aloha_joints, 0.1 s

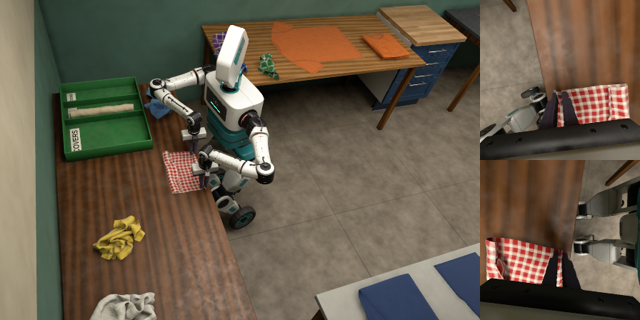R joints 87 7 -91 114 87 -90 32, 290 33 13, -1 0 -100, -97 26 0, 10. L joints 99 66 -103 128 89 -84 -44, 352 266 13, 0 0 -100, 97 -25 0, 12. Torso joints 265. Base. Camera 1013 1286 1606, -44 -51 -74, -84 54 12
[1.720, 1.158, -1.805, 2.233, 1.557, -1.458, -0.759, 0.09, 1.520, 0.122, -1.589, 1.988, 1.522, -1.571, 0.556, 0.08, 0.265, 0.000, 0.000, 0.000]

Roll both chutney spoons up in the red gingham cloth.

[1.716, 1.148, -1.804, 2.217, 1.558, -1.455, -0.766, 0.07, 1.518, 0.131, -1.592, 1.983, 1.518, -1.568, 0.542, 0.06, 0.265, 0.000, 0.000, 0.000]
